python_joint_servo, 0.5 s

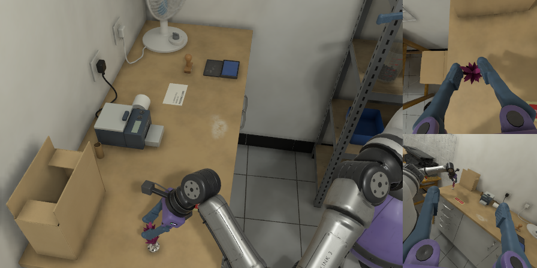R joints 59 37 0 140 -74 69 14, 282 -114 428, 18 98 -7, 98 -18 4, 100. L joints -43 59 64 119 -135 92 52, 315 676 122, 33 53 -78, 85 -53 0, 28. Torso joints 180. Camera -149 852 965, 56 -40 -72, -58 -81 1
right.servo_j([1.027, 0.654, -0.006, 2.438, -1.293, 1.199, 0.247])
right.gripper.move(0.100)
left.servo_j([-0.748, 1.036, 1.109, 2.082, -2.356, 1.606, 0.903])
left.gripper.move(0.028)
torso.move(0.180)

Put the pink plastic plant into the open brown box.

left.servo_j([-0.644, 1.270, 1.213, 1.900, -2.227, 1.741, 0.817])
left.gripper.move(0.025)
